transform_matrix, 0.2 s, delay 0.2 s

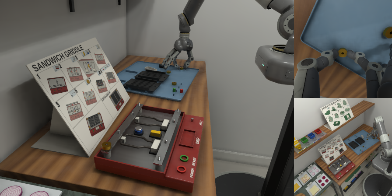R 498 -413 889, 0 0 -100, 89 45 0, 19, tips 0 -23 175, 30 115 164, 0 19 177, -30 115 165. Base. Camera 403 980 1301, 20 -89 -42, -97 -23 3
matrix: -0.447 0.894 -0.002 0.498 0.894 0.447 -0.002 -0.413 -0.001 -0.002 -1.000 0.889; gripper: 0.019; thumb: 0.000 -0.023 0.175; index: 0.030 0.115 0.164; middle: 0.000 0.019 0.177; ring: -0.030 0.115 0.165
base: 0.000 0.000 0.000

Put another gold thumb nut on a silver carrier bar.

matrix: -0.448 0.894 0.001 0.499 0.894 0.448 0.001 -0.413 0.000 0.002 -1.000 0.891; gripper: 0.004; thumb: 0.000 -0.015 0.173; index: 0.030 0.103 0.173; middle: 0.000 0.008 0.173; ring: -0.030 0.103 0.173
